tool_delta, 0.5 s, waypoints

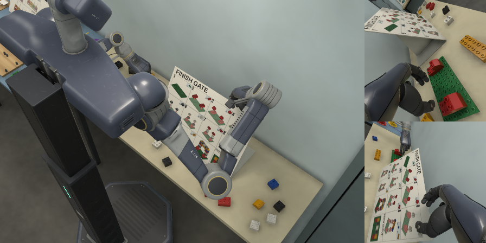R 194 1017 810, 0 100 0, -30 0 96, 42, tips 15 18 124, 24 75 125, 6 75 125, -10 40 66, -22 39 59. L -190 1244 1172, 14 98 14, -78 2 62, 43, tips 15 -17 124, 23 -76 125, 6 -75 125, -10 -41 65, -22 -40 58. Base. Camera 1328, 0 80 60, 100 1 0

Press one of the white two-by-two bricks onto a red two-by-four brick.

R500500500t500500500i500500500m500500500r500500499l500500500 L447418527498486500499t500500500i501501500m501499500r500500500l501501502 B500500500
